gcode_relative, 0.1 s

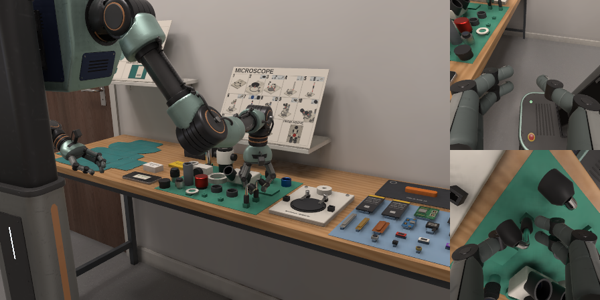R 407 -413 47, 3 5 -100, -60 80 2, 25, tips 0 -22 145, 12 21 147, -12 21 147. L 216 92 102, 0 -88 -47, -100 0 0, 30, tips 0 24 145, 12 -23 146, -12 -23 146. Base. Camera -748 -954 532, 84 47 -27, 48 -87 -3

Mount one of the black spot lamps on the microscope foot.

T1 G91 G1 X0.0 Y0.2 Z-1.1 A0.0 B0.0 C0.0 S25.3
T2 G91 G1 X0.0 Y0.0 Z0.0 A0.0 B0.0 C0.0 S29.5
